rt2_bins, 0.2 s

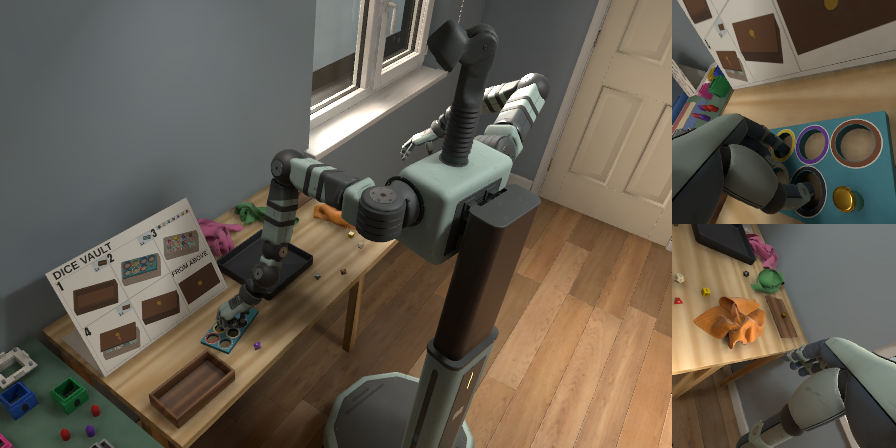R 438 -408 212, 0 2 -100, 73 68 2, 81, tips 13 -10 103, 18 89 104, 3 90 105, -11 90 102. L 360 429 12, 1 0 -100, -34 -94 -1, 24, tips 13 -14 104, 12 -65 105, 5 -37 63, -8 -34 56. Base. Camera -529 970 1194, 55 -57 -62, -67 -73 8

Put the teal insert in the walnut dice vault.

0 128 128 128 128 128 128 0 128 128 128 128 128 128 128 128 128 128 128 128 128 128 127 119 132 128 199 128 123 128 128 131 128 128 128 128 128 128 128 128 128 128
